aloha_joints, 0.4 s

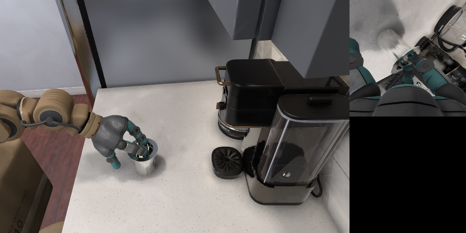R joints -7 20 159 -7 42 10, 540 40 94, 74 0 -67, 67 0 74, 67, tips 0 -96 108, 16 9 123, -16 9 123. Torso joints 129. Camera 611 -379 572, 5 74 -67, 100 -9 -3
[-0.115, 0.356, 2.768, -0.130, 0.738, 0.169, 0.51, 0.000, -0.096, 0.108, 0.016, 0.009, 0.123, -0.016, 0.009, 0.123, 0.129]

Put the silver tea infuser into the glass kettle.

[-0.113, 0.384, 2.791, -0.126, 0.741, 0.165, 0.51, 0.000, -0.098, 0.108, 0.015, 0.009, 0.123, -0.015, 0.009, 0.123, 0.129]
